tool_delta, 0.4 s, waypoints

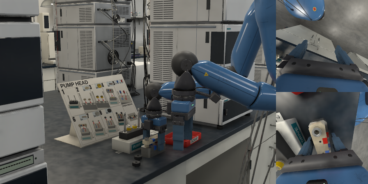R 62 475 1409, 0 100 0, 77 0 -63, 61. L 130 324 1009, 0 100 0, -36 0 -93, 94. Base. Camera 506, 0 18 98, 100 0 0

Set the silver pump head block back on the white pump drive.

R499500499500500500475 L500500500 B500500500
